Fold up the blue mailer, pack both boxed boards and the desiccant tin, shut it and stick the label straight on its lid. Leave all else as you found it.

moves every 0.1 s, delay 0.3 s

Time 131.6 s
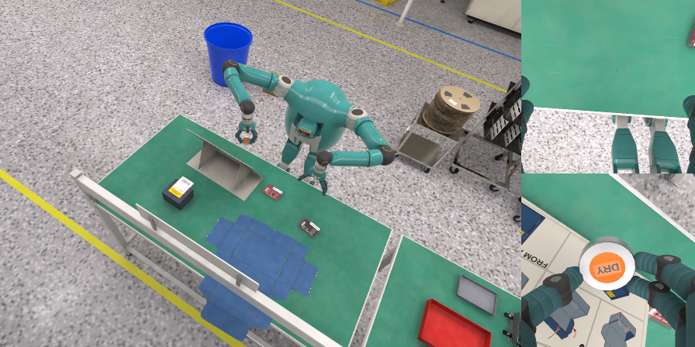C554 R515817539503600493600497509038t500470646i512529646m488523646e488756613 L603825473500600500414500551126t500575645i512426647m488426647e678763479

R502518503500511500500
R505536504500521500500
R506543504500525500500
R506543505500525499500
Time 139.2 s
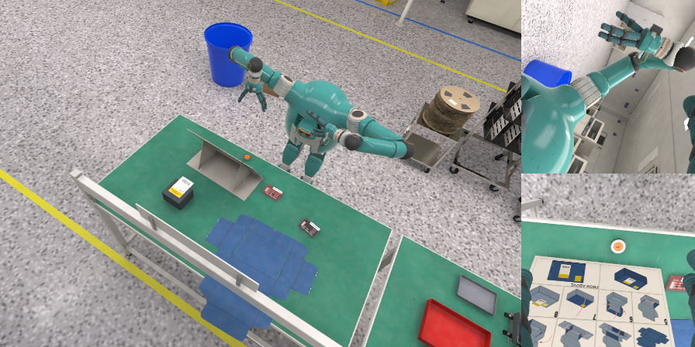C554 R519778572500600492592497461126t500424646i512574646m488574647e494750639 L589751517426512566467408480126t500575645i512426647m488426647e706761489

L498504433526468501500e515506509
L502515433526469496500e513505508
L506519440527472493500e509502507
L506518452529475492500e505500504
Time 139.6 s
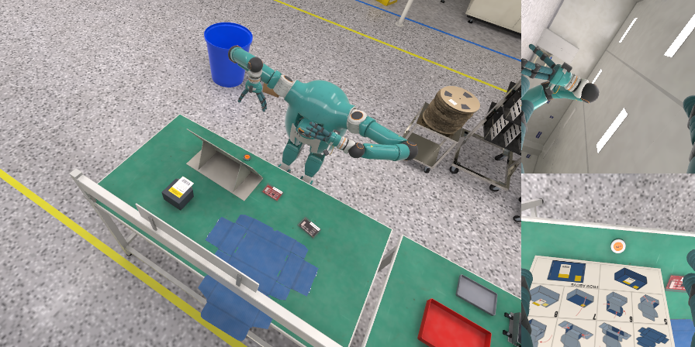C554 R519778572500600492592497461126t500424646i512574646m488574647e494750639 L584743491405483527496422438126t500575645i512426647m488426647e713764492

L504516463531478492500e499498501
L503511476531482492500e495495499
L503509487531485493500e494494498
L504510495530486493500e493493498
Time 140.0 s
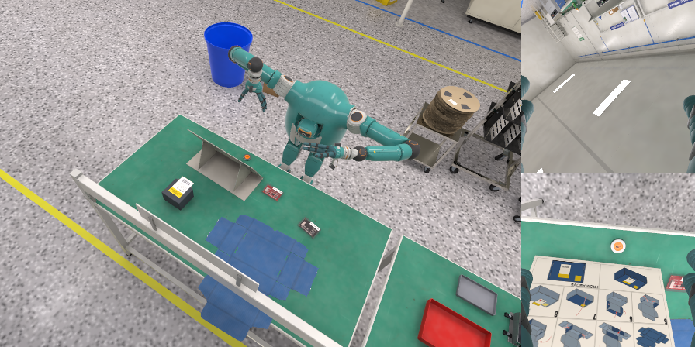C554 R519778572500600493592497461126t500424646i512574646m488574647e494750639 L586752466402493481520453414126t500575645i512426647m488426647e715764494

L506512501529487492500e492491498
L508514507528488490500
L510516513527488489500
L512517518525489489500
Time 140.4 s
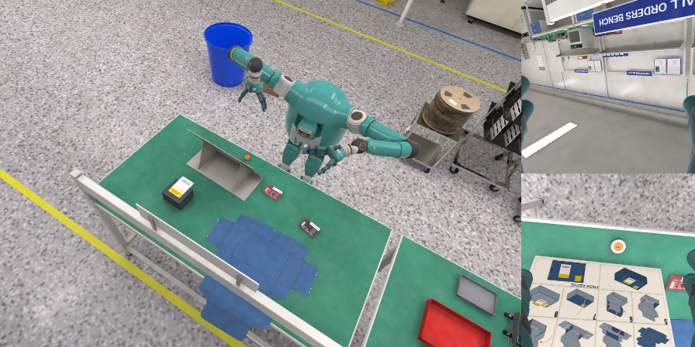C554 R519779572500600493592497461126t500424646i512574646m488574647e494750639 L587757460409518462537492407126t500575645i512426647m488426647e712761493

L514516521522490488500
L516515523520491487500
L518514524518492487500
L520512525517493486500
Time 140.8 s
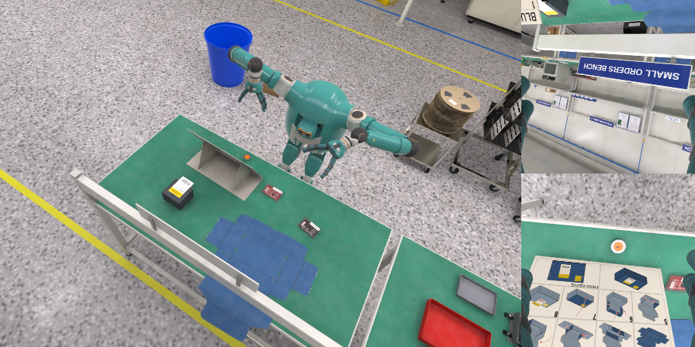C554 R519778572500600493592497461126t500424646i512574646m488574647e494750639 L592765466422548461553519417126t500575645i512426647m488426647e710758492

L520510525514494486500
L520508523512494487500e496489502
L520507522511495488500e497491502
L520505520509495489500
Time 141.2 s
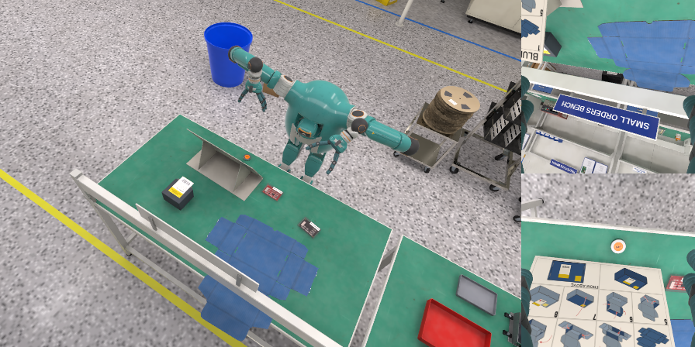C554 R519778572500600493592497461126t500424646i512574646m488574647e494750639 L601771477439572468567527431126t500575645i512426647m488426647e707755492

L518504518507496490500
L516502515506497491500
L514501512505498492500
L511501510503498493500
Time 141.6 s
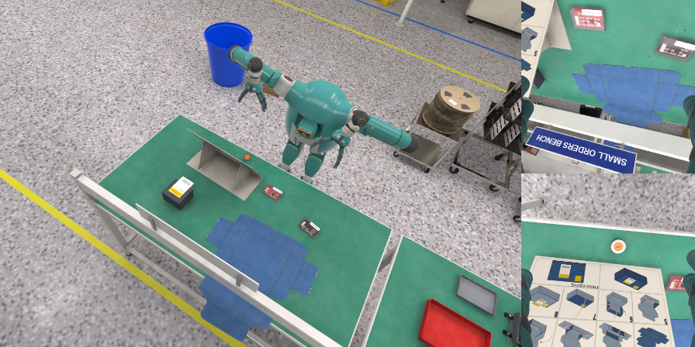C554 R519778572500600493592497461126t500424646i512574646m488574647e494750639 L611774487455586475577523440126t500575645i512426647m488426647e706752493

L508500507502498495500
L506500504502499497500
L503500502
L501500501500500499500
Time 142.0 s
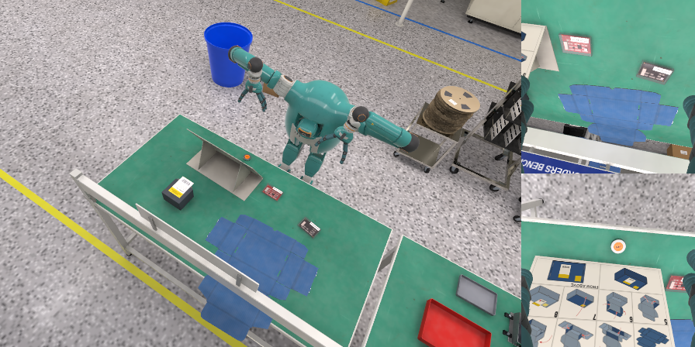C554 R519778572500600493592497461126t500424646i512574646m488574647e494750639 L617775492466592479581517444126t500575645i512426647m488426647e705750493

L500500500
hold
hold
hold
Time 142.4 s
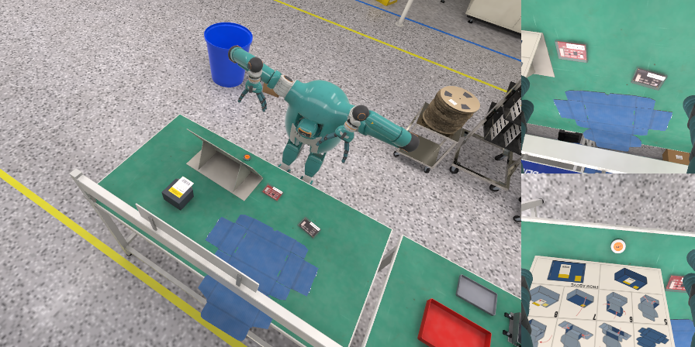C554 R519778572500600492592497461126t500424646i512574646m488574647e494750639 L618775493468593480582516445126t500575645i512426647m488426647e705750493

R501500500500499500500
R502500500499498499500
R503501499499496498500
R505502499499495497500
R507502499499493496500
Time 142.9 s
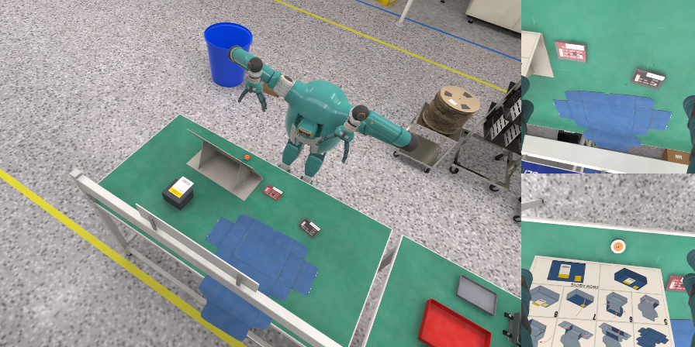C554 R520778572500600492593497462126t500424646i512574646m488574647e494750639 L618775493468593480582516445126t500575645i512426647m488426647e705750493

R508501500498492495500
R509501499498490494500
R511501499497489493500
R513501498496487493500
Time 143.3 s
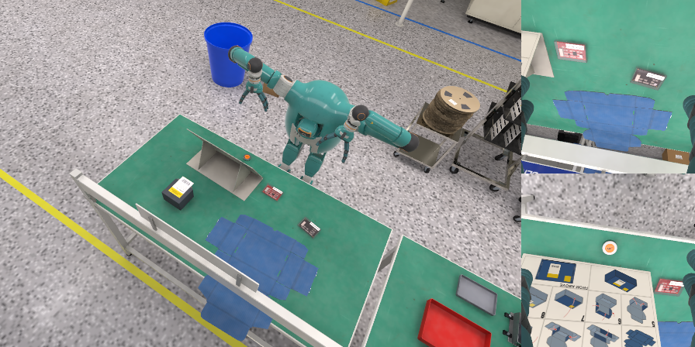C554 R522779571506599491595491471126t500424646i512574646m488574647e494751640 L618775493468593480582516445126t500575645i512426647m488426647e705750493

R514501498495486492500
R515500498494485491500
R516498498493485491500
R517497498492484490500
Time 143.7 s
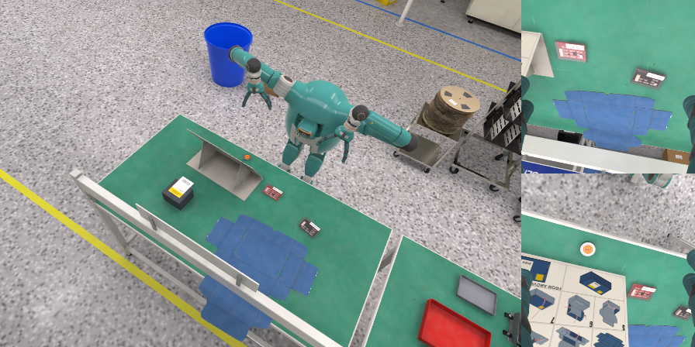C554 R528780570518598488597480489126t500424646i512574646m488574647e494752642 L618775493468593480582516445126t500575645i512426647m488426647e705750493

R518496497490483489500
R518494496488483489500
R518492496486484489500
R518490496485484489500
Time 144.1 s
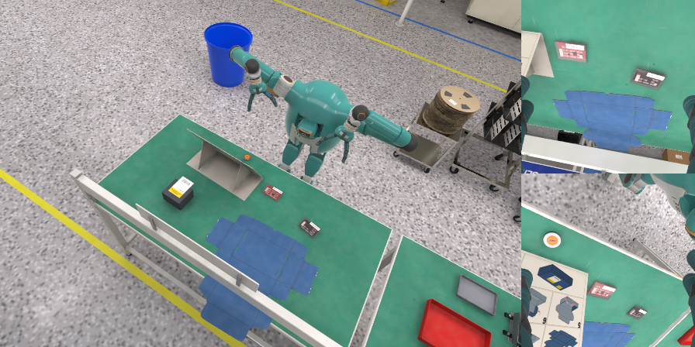C554 R535779569535592484593467516126t500424646i512574646m488574647e495753645 L618775493468593480582516445126t500575645i512426647m488426647e705750493

R518488495483484489500
R517486494481485489500
R515484494479487489500
R514482493477488489500
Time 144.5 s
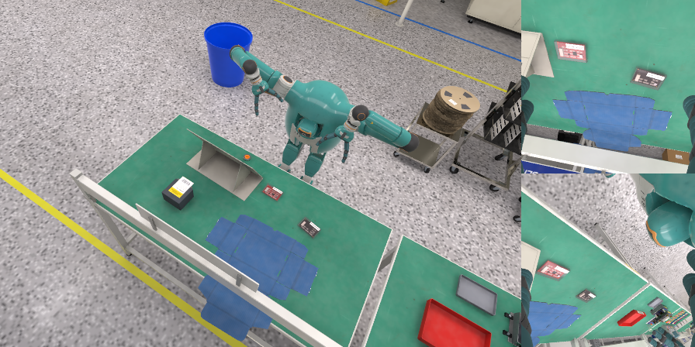C554 R544774567555580476579460546126t500424646i512574646m488574647e496755648 L618775493468593480582516445126t500575645i512426647m488426647e705750493

R511479491476490490500
R509477490474492491500
R506476490473495492500
R502476489472497493500
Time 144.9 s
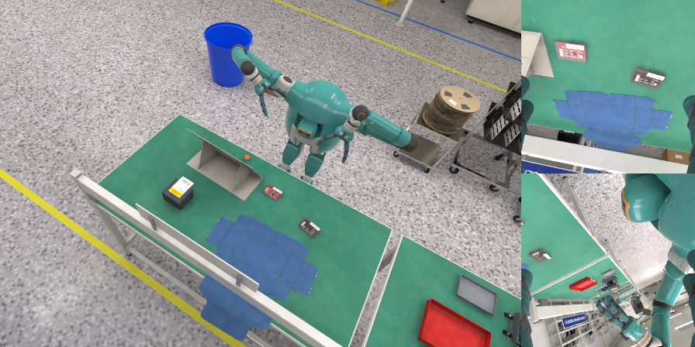C554 R551767564572560466561468572126t500424646i512574646m488574647e497756653 L618775493468593480582516445126t500575645i512426647m488426647e705750493

R497475489472500494500
R493474488471503495500
R489474487471506497500
R485476487472509499500
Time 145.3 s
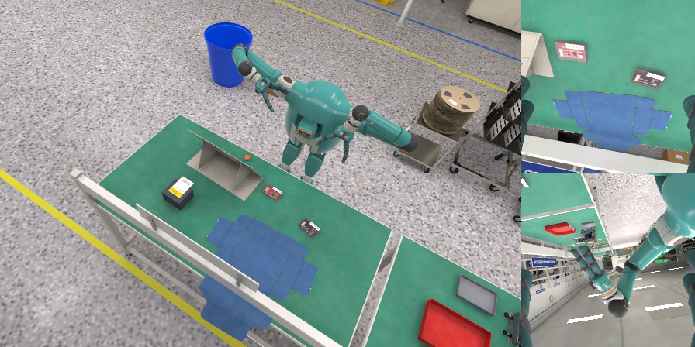C554 R553755558580535451553495584126t500424646i512574646m488574647e499758658 L618775493468593480582516445126t500575645i512426647m488426647e705750493

R481478487474511501500e507503512
R477480487475514502500e508501512
R472482488477517504500e508502512
R469485490479519506500e508503512
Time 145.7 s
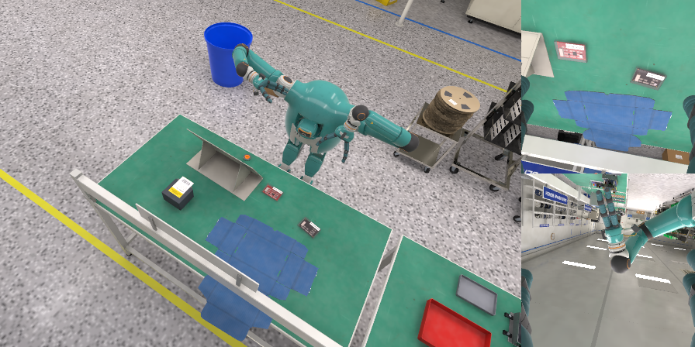C554 R548743552575507434562528574126t500424646i512574646m488574647e502760662 L618775493468593480582516445126t500575645i512426647m488426647e705750493

R466490490482521507500e509502511
R463494491485522508500e509502511
R461497493488523510500e509502511 L500500500
R460500496491524512500e509502511
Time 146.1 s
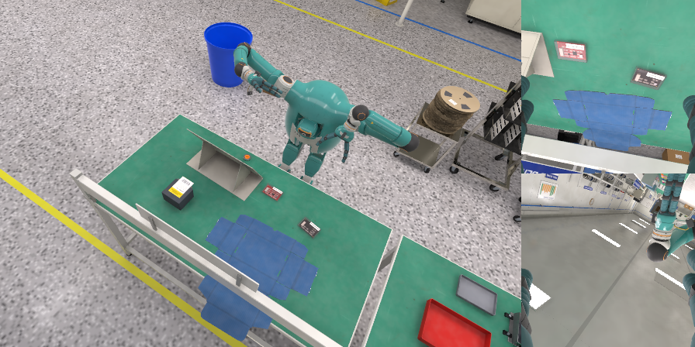C554 R535735547556487418574553542126t500424646i512574646m488574647e506761667 L618775493468593480582516445126t500575645i512426647m488426647e705750493

R459506498495525512500e510501511
R457512498500525508500e509500509
R459518496506523500500e506499506
R464521493510519488500
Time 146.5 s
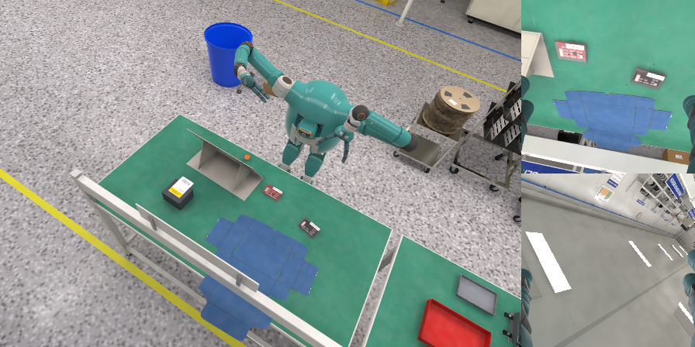C554 R517734544527479406572569505126t500424646i512574646m488574647e510762672 L618775493468593480582516445126t500575645i512426647m488426647e705750493

R471519492512516477500e497496495
R479517492513514472500e494495492
R486519494514512472500e493495490
R492521497515511472500e492496490
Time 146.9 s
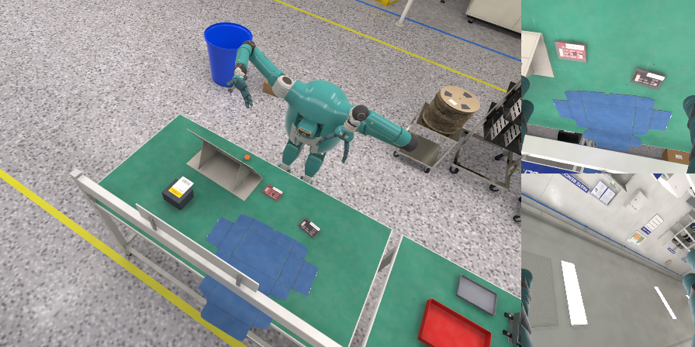C554 R499742542495488401577563489126t500424646i512574646m488574647e511761672 L618775493468593480582516445126t500575645i512426647m488426647e705750493

R498524501516510473500
R504525504516509475500
R509527506517508477500
R513526509517507479500
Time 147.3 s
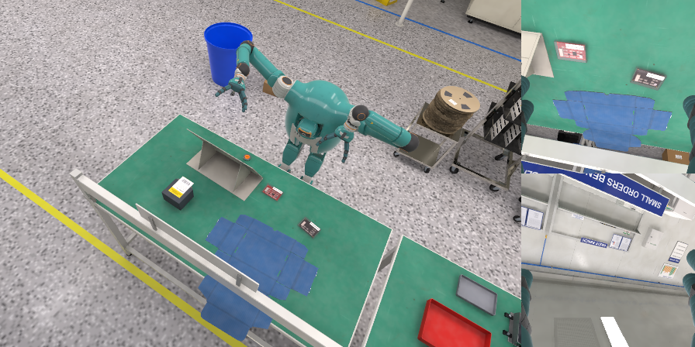C554 R493751540478515404594529483126t500424646i512574646m488574647e507759668 L618775493468593480582516445126t500575645i512426647m488426647e705750493

R516523512517506481500
R517519515516505483500
R517514516516504486500
R517511517515504488500
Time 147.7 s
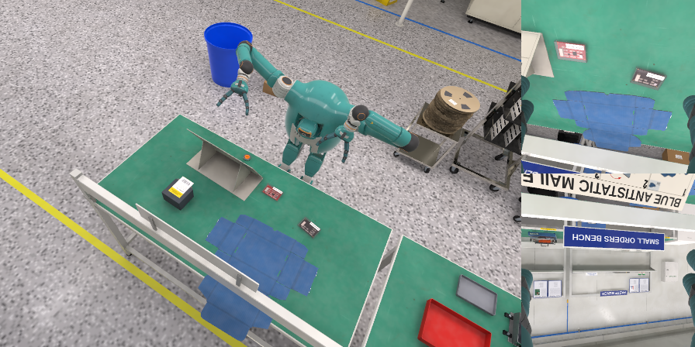C554 R497763543478546414597500475126t500424646i512574646m488574647e505757664 L618775493468593480582516445126t500575645i512426647m488426647e705750493

R517509519514504489500
R516508519514503491500
R515506519513502492500
R515505519512502493500
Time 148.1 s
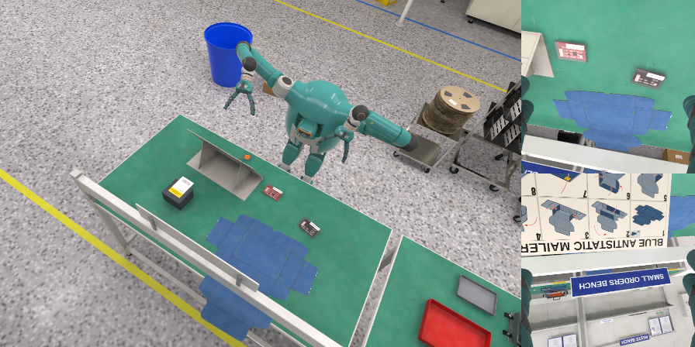C554 R505770551485568428593486467126t500424646i512574646m488574647e503756662 L618775493468593480582516445126t500575645i512426647m488426647e705750493

R514504519512502494500
R512503518511501495500
R510502516510501496500
R509502515509501497500
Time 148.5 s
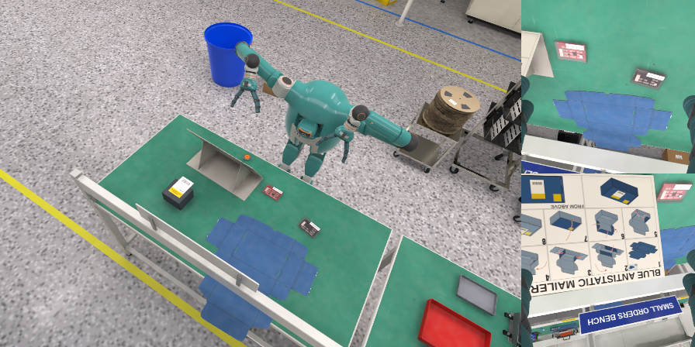C554 R512773560491581443590482460126t500424646i512574646m488574647e501755659 L618775493468593480582516445126t500575645i512426647m488426647e705750493

R508501514508500498500
R507500512506500498500
R505500509505500498500
R504500507504500499500
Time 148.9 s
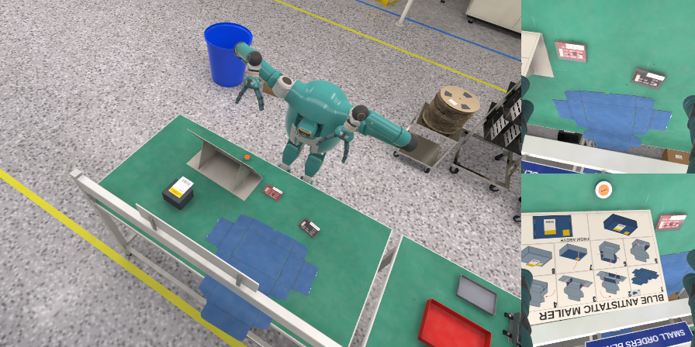C554 R517775567496589455588482456126t500424646i512574646m488574647e500755657 L618775493468593480582516445126t500575645i512426647m488426647e705750493

R503500505503500499500
hold
R500500501
hold
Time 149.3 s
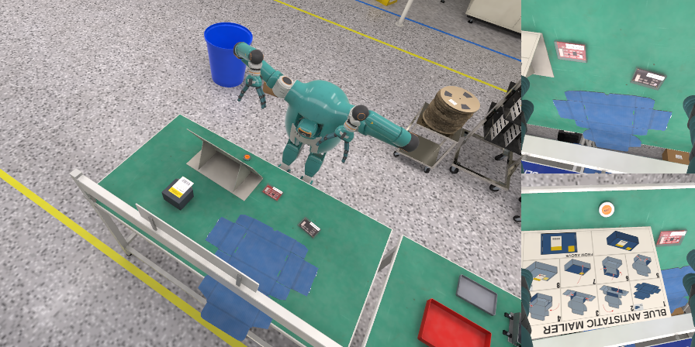C554 R519775571498592461588483455126t500424646i512574646m488574647e500755656 L618775493468593480582516445126t500575645i512426647m488426647e705750493

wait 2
B501501500
B504506500
B509512500
B514518499
B518523499
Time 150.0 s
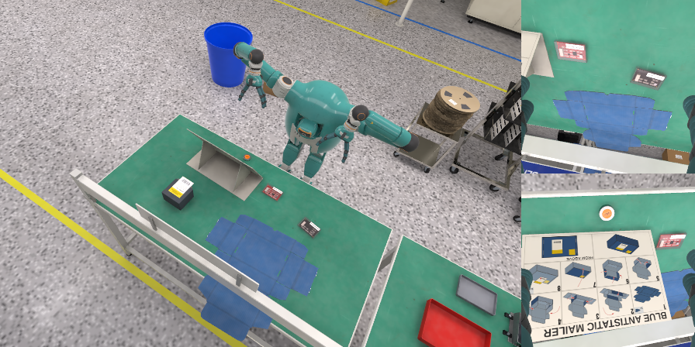C554 R519775571498592462588483455126t500424646i512574646m488574647e501755655 L618775492468593480582516445126t500575645i512426647m488426647e705750492

B521528499
B523531499
B525533499
B526534499
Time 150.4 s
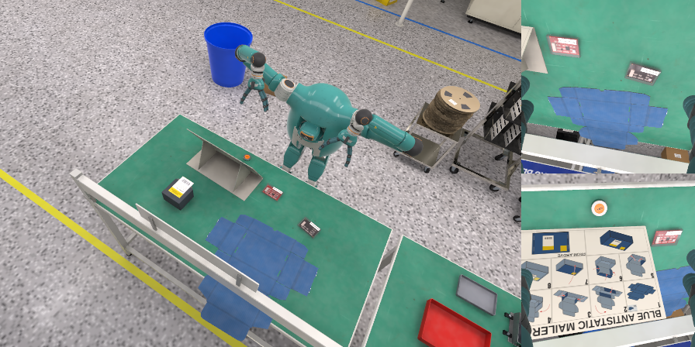C554 R523775561498592462588483455126t500424646i512574646m488574647e505755645 L622775482468593480582516444126t500575645i512426647m488426647e709750480

B526534499
B525533499
B524531499
B522529499
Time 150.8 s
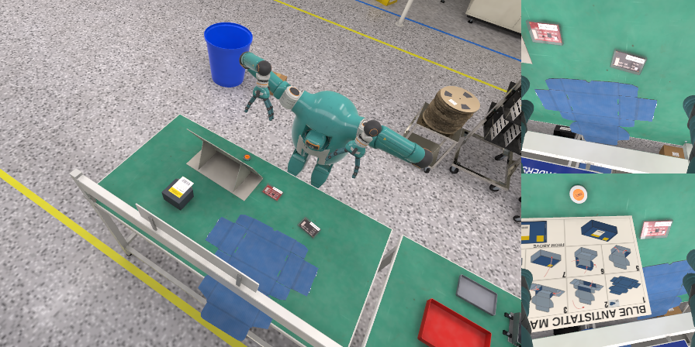C554 R530775545498592462587483454126t500424646i512574646m488574647e512755628 L629775465468593480581516444126t500575645i512426647m488426647e716750462

B518524500
B514519500
B510513500
B506507499
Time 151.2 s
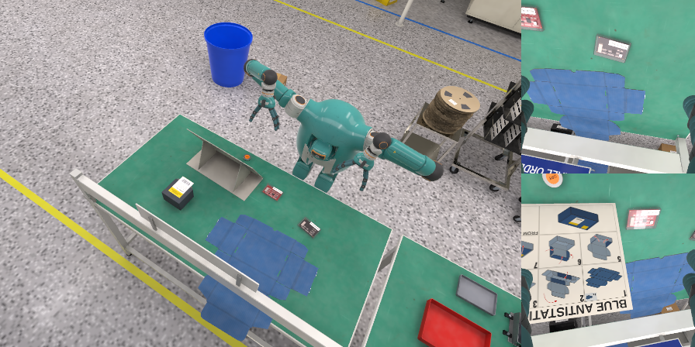C554 R537775529498592462587483454126t500424646i512574646m488574647e518755613 L635775449468593480581516444126t500575645i512426647m488426647e722750447

hold
hold
hold
hold
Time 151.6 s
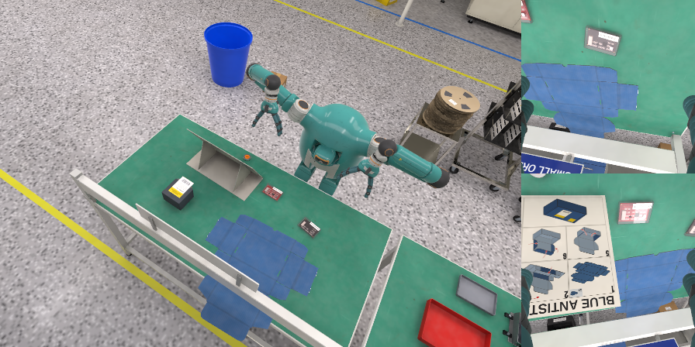C554 R539775523498592462587483454126t500424646i512574646m488574647e520755609 L637775443468593480581516444126t500575645i512426647m488426647e723750443

hold
hold
hold
hold
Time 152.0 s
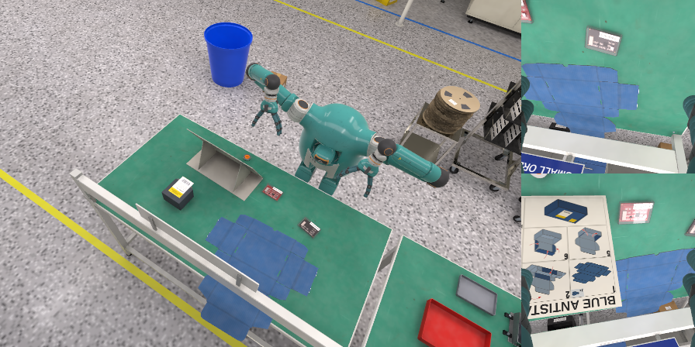C554 R539775524498592462587483454126t500424646i512574646m488574647e520755609 L637775444468593480581516444126t500575645i512426647m488426647e723750443

L480516510500500499500t500498501i500501501m500501501
L461532519501499497500t500495502i500504502m500504502
L453538523501499496500t500499500i500501500m500501500
L452537523501500497500t500497501i500503501m500503501
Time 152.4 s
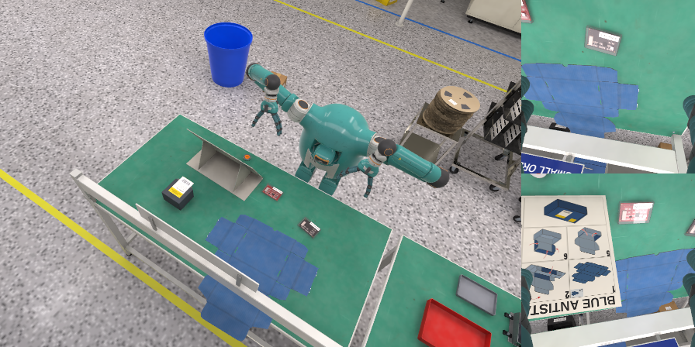C554 R539774524498592462587483454126t500424646i512574646m488574647e520755609 L634777446468593480581516444126t500575646i512426647m488426647e720750441

L453538524501500498500t500494502i500505501m500505501e440503485
L454538523501499498500t500492503i500506502m500506502e440504490
L455537523501499497500
L454536523501500497500t500505498i500496499m500496499
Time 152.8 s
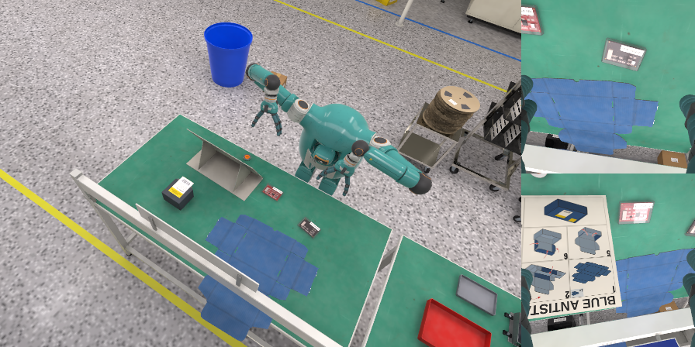C554 R539775524498592462587483454126t500424646i512574646m488574647e520755609 L613794456474595481583512445124t500570647i512430648m488430648e694751432

L454538523501500497500t500503498i500498499m500498499
L454537523501499498500t500499500i500501500m500501500
L454537523501499498500t500494502i500504501m500504501
L454537522500500498500t500502499i500496499m500496499e446517518
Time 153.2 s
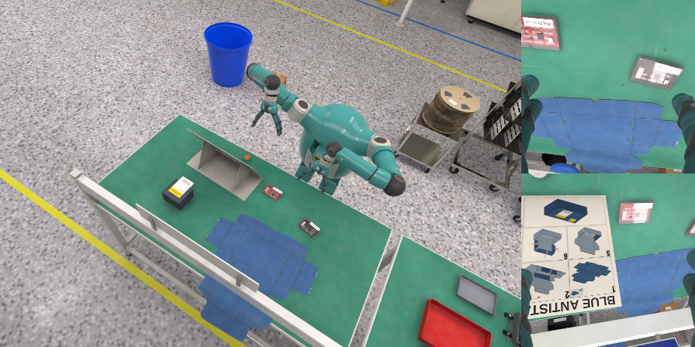C554 R539775524498592462587483454126t500424646i512574646m488574647e520755609 L593811467479596482584508446122t500569647i512431648m488431648e666756432

L454537522500500498500t500500499i500498499m500498499e449518522
L454537522501500498500t500505497i500496498m500496498e452522525
L457537521501500498500t500499500i500501500m500501500e457524527
L462538517501500498500t500504499i500499499m500499499e463525527
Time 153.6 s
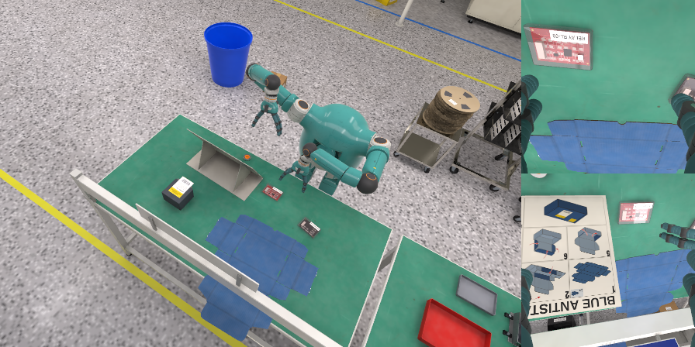C554 R539775524498592462587483454126t500424646i512574646m488574647e520755609 L573827477483597483585505447120t500567648i512430648m488430648e641764441

L474537508t500503499e477524518
L487534499e490521507
L496520496500500501500
L500507498
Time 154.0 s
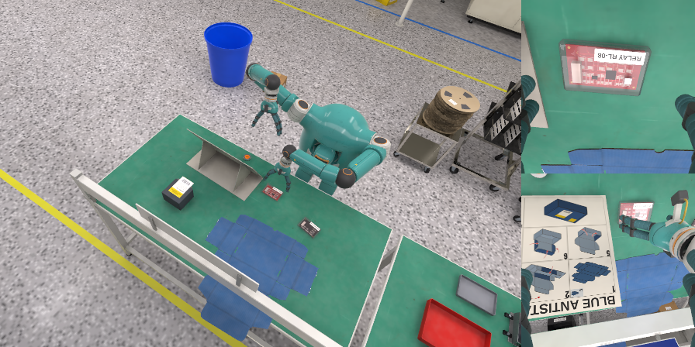C554 R539775524498592462587483454126t500424646i512574646m488574647e520755609 L558844485487598484585502447123t500570646i512430647m488430647e626775452

hold
hold
L500507498500501500500
L499513496500503500500
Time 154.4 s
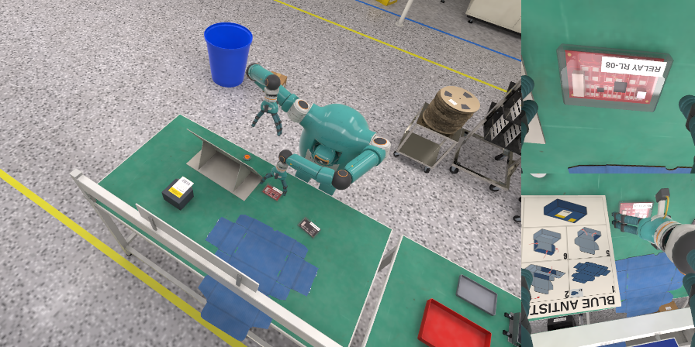C554 R539775524498592462587483454126t500424646i512574646m488574647e520755609 L557849484486598484585503447125t500571646i512430647m488430647e625778452

L500514497
L500511499
L500509500
L500508500
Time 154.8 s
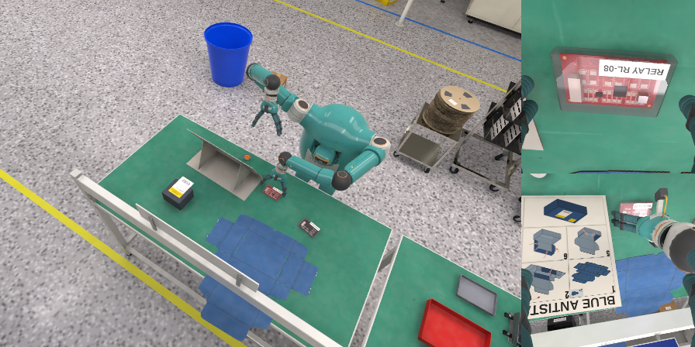C554 R539775524498592462587483454126t500424646i512574646m488574647e520755609 L557854483486598484584503445125t500571646i512430647m488430647e626781452

L500506500
hold
hold
hold
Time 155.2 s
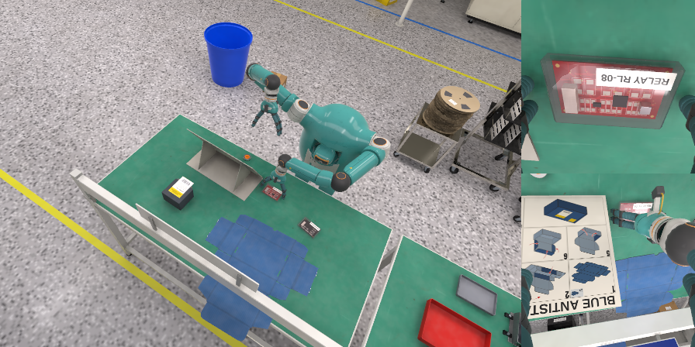C554 R539775524498592462587483454126t500424646i512574646m488574647e520755609 L556857483486598484584503445125t500571646i512430647m488430647e625783452

Lt500491500i500508500m500508500
Lt500488500i500511500m500511500
Lt500489500i500511500m500511500
Lt500493499i500508499m500508499
Lt500503501i500499500m500499500
Lt500498502i500501501m500501501
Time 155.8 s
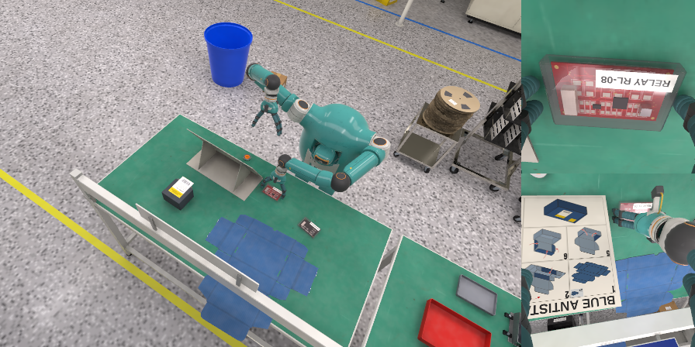C554 R539775524498592462587483454126t500424646i512574646m488574647e520755609 L556857483486598484584503445108t500563646i512438647m488438647e625783452

Lt500493503i500504502m500504502
Lt500493502i500506502m500506502
Lt500492501i500508501m500508501
hold
